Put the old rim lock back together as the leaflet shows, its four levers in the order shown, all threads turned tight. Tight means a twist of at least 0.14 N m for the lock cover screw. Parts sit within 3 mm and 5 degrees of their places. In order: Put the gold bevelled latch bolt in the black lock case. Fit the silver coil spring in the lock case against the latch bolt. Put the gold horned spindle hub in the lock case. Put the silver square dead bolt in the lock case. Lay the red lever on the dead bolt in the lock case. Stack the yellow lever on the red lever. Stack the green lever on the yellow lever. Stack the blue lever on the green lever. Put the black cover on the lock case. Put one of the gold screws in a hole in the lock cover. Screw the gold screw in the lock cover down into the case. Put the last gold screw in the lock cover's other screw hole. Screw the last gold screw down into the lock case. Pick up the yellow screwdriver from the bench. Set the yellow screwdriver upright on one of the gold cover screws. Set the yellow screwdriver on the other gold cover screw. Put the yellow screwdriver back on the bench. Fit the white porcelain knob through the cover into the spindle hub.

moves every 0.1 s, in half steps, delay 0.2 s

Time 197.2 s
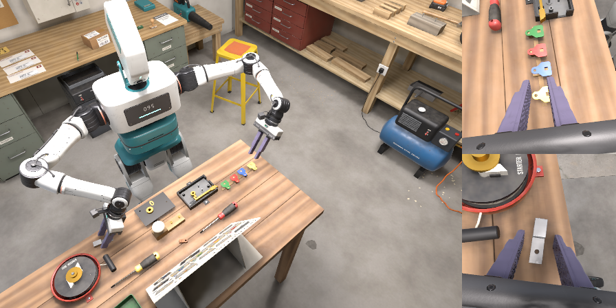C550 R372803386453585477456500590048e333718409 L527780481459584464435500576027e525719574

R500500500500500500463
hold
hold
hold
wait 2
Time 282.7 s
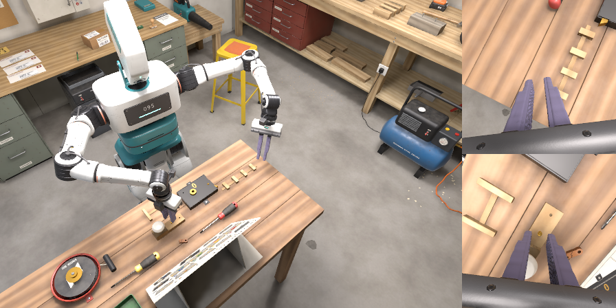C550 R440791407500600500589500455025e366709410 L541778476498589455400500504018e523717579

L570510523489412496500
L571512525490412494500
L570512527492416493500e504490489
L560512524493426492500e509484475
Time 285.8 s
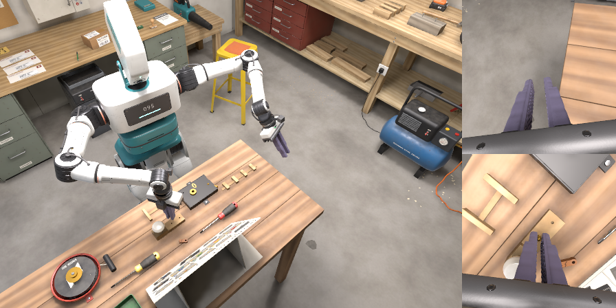C550 R441790413501600501600499493007e366710410 L566783486550582471450500413018e523718579

R512494552501408503500e522498505
R512496552501408503500e522500505
R512500552502408501500e520502504
R512500552500408500500
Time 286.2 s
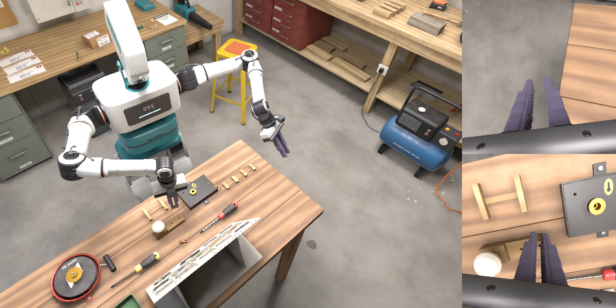C550 R443789423499600501586500551007e370709411 L566782486550582471450500413018e523718579

R512504552500408500500
R512506552500408500500
R513508551500410500500
R512514548502416501500
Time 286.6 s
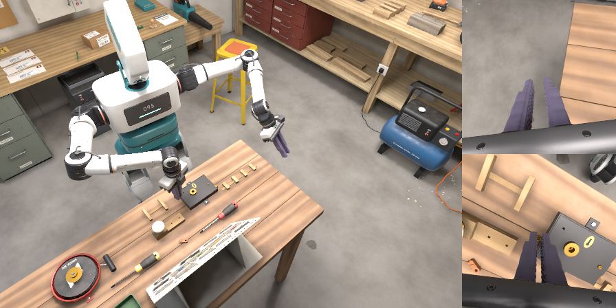C550 R446790436499600500524500597007e376711412 L566783486550582471450500413018e523718579

R509522537500436500500
R505528524500456500500e518512505
R503518511501478498500e510504503
R501506503
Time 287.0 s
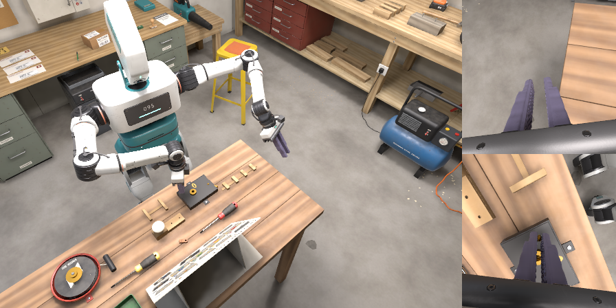C550 R448794443499600500483500599007e381714413 L566783486550582471450500413018e523718579

R498500499500500500500
hold
hold
R503500504
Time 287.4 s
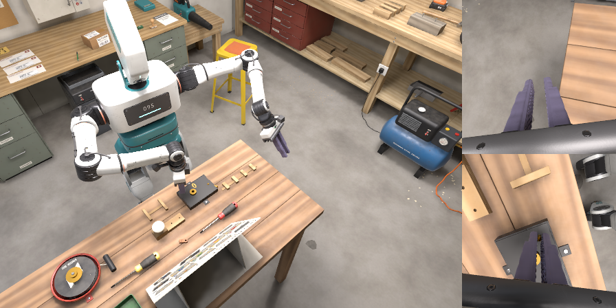C550 R448794443499600500480500598007e381714413 L566783486550582471450500413018e523718579

R501502507499500497500
R500508504
R499512502
R500510500
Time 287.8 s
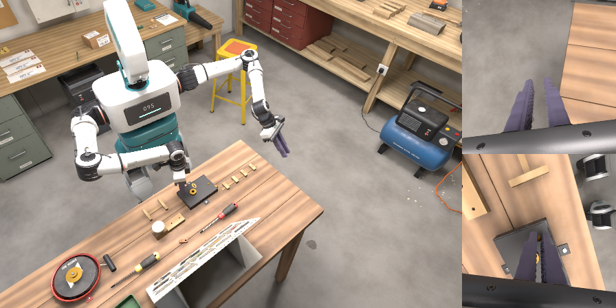C550 R448795444500600499480501598007e381714413 L566782486550582471450500413018e523718579

hold
hold
R498502499
R498496499
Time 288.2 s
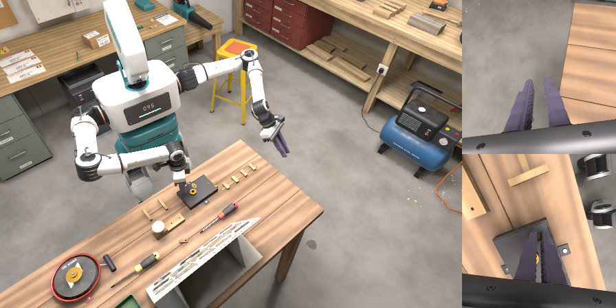C550 R448795444500600499480501598007e381714413 L566782486550582471450500413018e523718579

R500494500
hold
hold
hold
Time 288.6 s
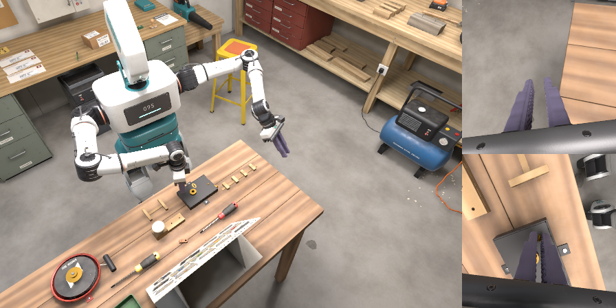C550 R448795444500600499480501598007e381714413 L566783486550582471450500413018e523718579

R498506499502500501500
R498512499503500504500
R500510500
hold
hold
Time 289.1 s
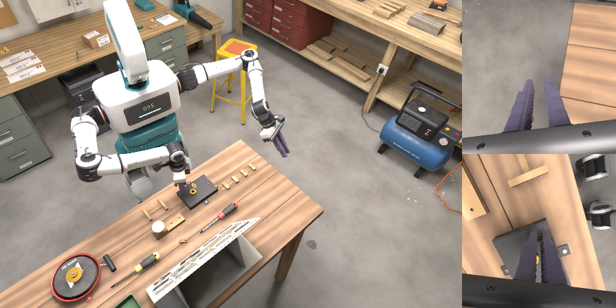C550 R448795444499600501480499598007e381715414 L566782486550582471450500413018e523718579

hold
R500500500
R500496500
R500494500
hold
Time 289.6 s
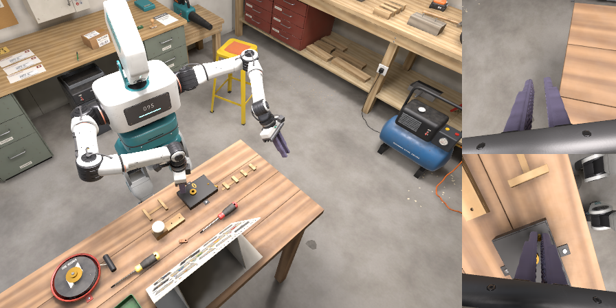C550 R448795444498600500480499598007e381714414 L566783486550582471450500413018e523718579

hold
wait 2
R501502498499500497500
R501508498
R500512500
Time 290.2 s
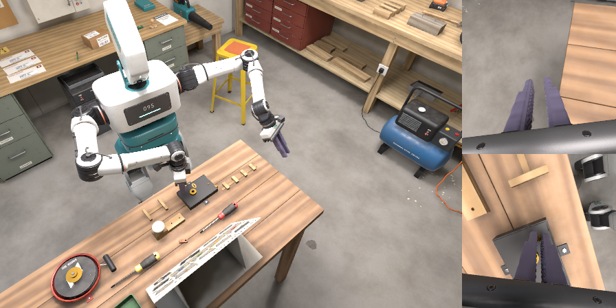C550 R448795443500600500480500598007e381714413 L566782486550582471450500413018e523718579

R500508500
hold
hold
R500506500
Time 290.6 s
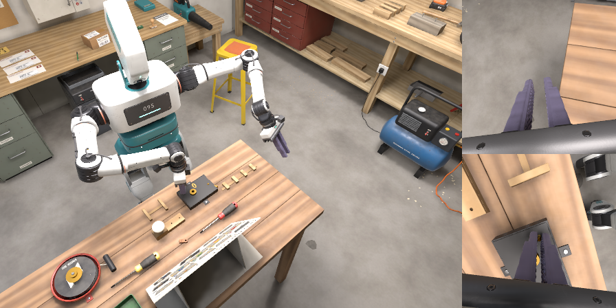C550 R448796444500600500480500598007e381715413 L566783486550582471450500413018e523718579

R500512500
R500510500
hold
hold
R501502498500550500500
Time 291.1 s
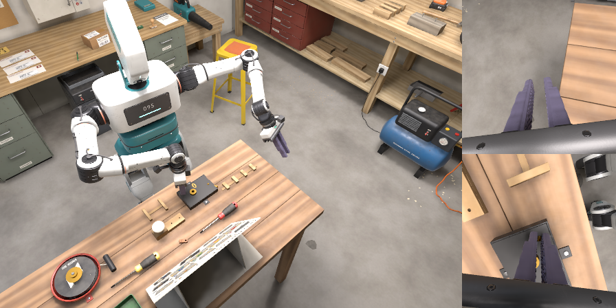C550 R448798444499600500480500598007e381716413 L566782486550582471450500413018e523718579

R501502498500600500500
R501502498500618500500e501488503
R500502500498620499500
R500502500498620499500
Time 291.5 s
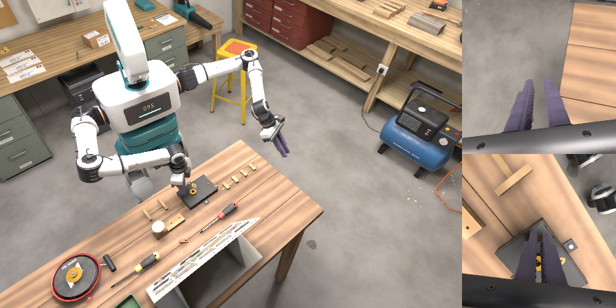C550 R448798444499600501538500593007e381715414 L566783486550582471450500413018e523718579

R502502501500618500500
R502502501502620501500e503488504
R502502501500620500500
R502502501498620499500
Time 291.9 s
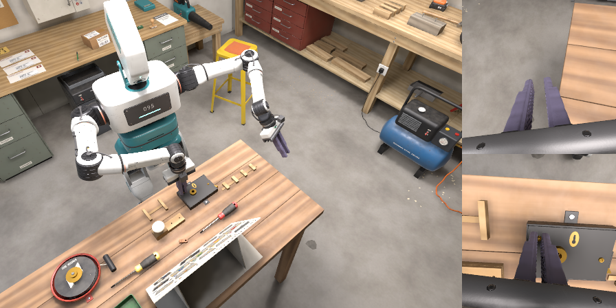C550 R448798443499600500596501528007e382712414 L566782486550582471450500413018e523718579

R502500501498618499500
R502500501501618498500e501486503
R503500499501620498500
R503500499501620498500
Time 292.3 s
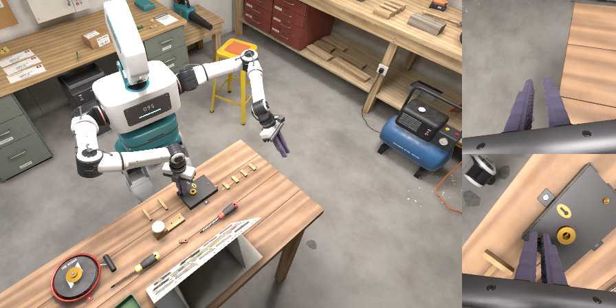C550 R448798443499600500582501443007e382710415 L566782486550582471450500413018e523718579

R503500499498620499500
R503500499498620499500e504476509
R503500499498620499500
R503500499500620500500
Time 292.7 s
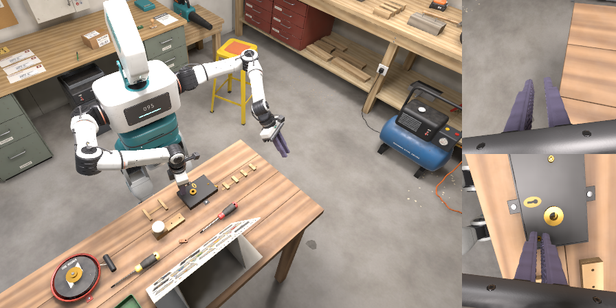C550 R448798444500600501506501400007e383706416 L566783486550582471450500413018e523718579

R503500499500620500500
R503500499498620499500
R504500497498620499500e507474513
R504500497498620499500
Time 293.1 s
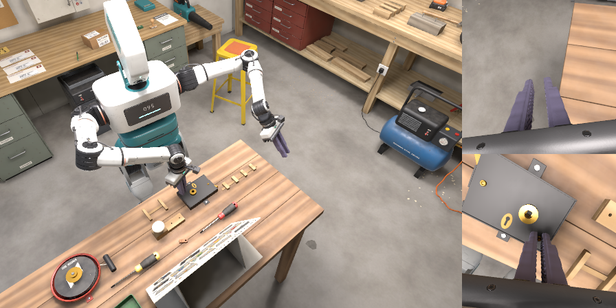C550 R448798444500600501426500433007e383703418 L566782486550582471450500413018e523718579

R504500497498620499500
R504500497498618499500
R504500497500610500510
R504498497500570500506
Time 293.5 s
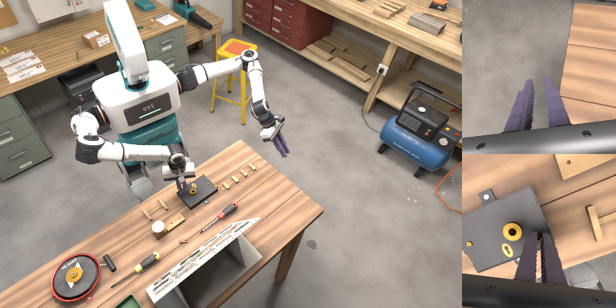C550 R448798444500600500400500505007e385697421 L566782486550582471450500413018e523718579

R504498497498526499500
hold
hold
hold
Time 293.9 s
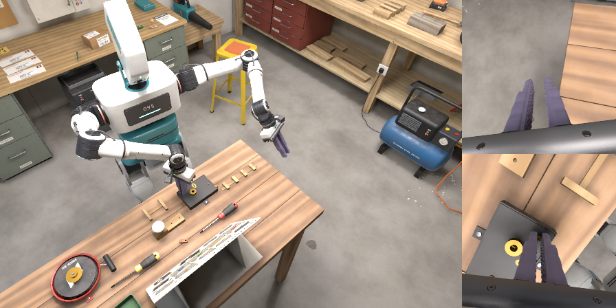C550 R448798444500600500411500546013e386695422 L566782486550582471450500413018e523718579

R499500502500492500500
R499502502500450500500
R498504499500406500500
R498502499500384500500
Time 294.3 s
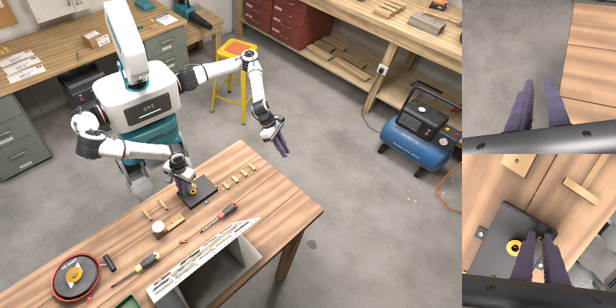C550 R449798444500600500408500539013e385696421 L566782486550582471450500413018e523718579

R500500500500380500500e495520488
R500500500500380500500
R500500500500382500500
R500502500500382500500
